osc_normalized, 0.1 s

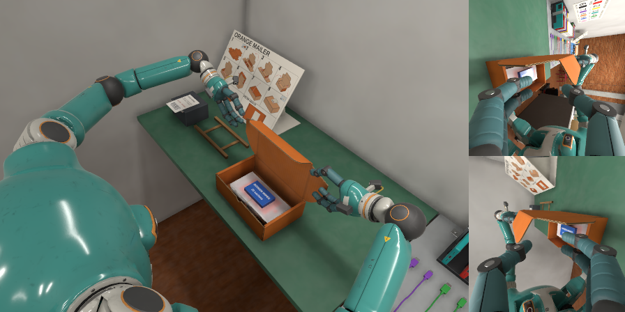R 582 -149 224, 5 91 -42, 11 -42 -90, 46, tips 0 -32 146, 12 31 146, -12 31 147. L 580 187 228, 6 -91 -42, -12 -42 90, 46, tips 0 32 145, 12 -31 147, -12 -31 147. Base. Camera 84 -443 840, 43 57 -70, 81 -59 2

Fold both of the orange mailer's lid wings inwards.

[0.015, -0.019, -0.004, -0.046, -0.164, 0.077, 0.30, 0.000, 0.000, 0.000, 0.000, 0.000, 0.000, 0.000, -0.008, 0.000, 0.017, 0.020, -0.008, 0.057, -0.163, -0.076, 0.30, 0.000, 0.000, 0.000, 0.000, 0.007, 0.000, 0.000, 0.000, 0.000, 0.000, 0.000, 0.000]
